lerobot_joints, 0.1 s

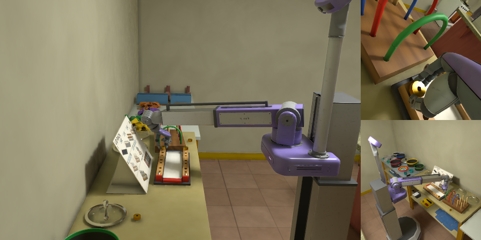R joints 21 82 274 -29 -104 125, 664 -340 903, 1 0 -100, -85 -53 -1, 24, tips 16 27 122, 24 66 123, 7 66 123, -8 29 64, -17 31 57. Torso joints 707. Base. Camera 596 1578 1659, -2 -96 -29, -100 1 2
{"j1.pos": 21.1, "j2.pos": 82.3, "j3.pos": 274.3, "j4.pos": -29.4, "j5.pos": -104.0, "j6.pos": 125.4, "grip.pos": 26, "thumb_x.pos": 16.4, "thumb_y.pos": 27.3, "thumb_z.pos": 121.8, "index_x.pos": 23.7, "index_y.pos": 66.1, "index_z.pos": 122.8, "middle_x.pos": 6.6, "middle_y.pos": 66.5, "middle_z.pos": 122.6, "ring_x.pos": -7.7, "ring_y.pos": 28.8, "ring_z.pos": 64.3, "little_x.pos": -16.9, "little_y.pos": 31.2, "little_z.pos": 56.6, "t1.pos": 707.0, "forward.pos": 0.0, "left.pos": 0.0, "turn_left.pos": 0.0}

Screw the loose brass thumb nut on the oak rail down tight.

{"j1.pos": 23.0, "j2.pos": 82.5, "j3.pos": 307.4, "j4.pos": -21.0, "j5.pos": -113.2, "j6.pos": 143.8, "grip.pos": 10, "thumb_x.pos": 16.6, "thumb_y.pos": 38.0, "thumb_z.pos": 119.1, "index_x.pos": 22.9, "index_y.pos": 61.9, "index_z.pos": 122.1, "middle_x.pos": 6.3, "middle_y.pos": 62.1, "middle_z.pos": 121.1, "ring_x.pos": -8.0, "ring_y.pos": 29.1, "ring_z.pos": 62.8, "little_x.pos": -16.1, "little_y.pos": 30.5, "little_z.pos": 57.7, "t1.pos": 707.0, "forward.pos": 0.0, "left.pos": 0.1, "turn_left.pos": 0.0}
